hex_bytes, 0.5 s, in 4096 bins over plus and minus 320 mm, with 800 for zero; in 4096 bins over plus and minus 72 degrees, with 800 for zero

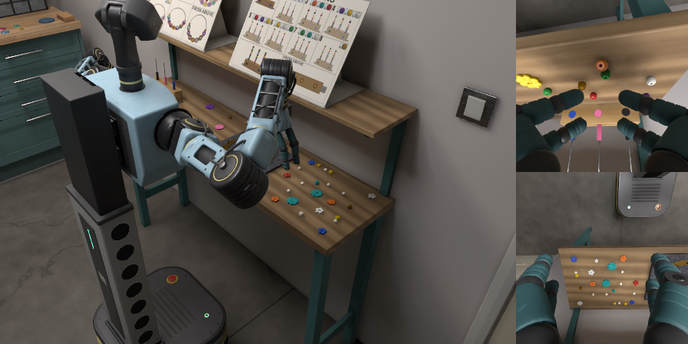R 46 635 976, 0 100 0, -67 0 74, 112, tips 19 -66 131, 19 66 131, -19 66 131, -19 -66 131. L -561 852 1800, 48 82 31, -54 0 84, 33, tips 19 24 110, 19 -26 111, -19 -25 110, -19 25 110. Base. Camera 1706, 0 58 81, 100 -1 0

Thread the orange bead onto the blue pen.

80080080080080080000080080080080080080080080080080080080081D81184379E80975AC0B8007F67FE8008077FF8008008018007F87FD800800800
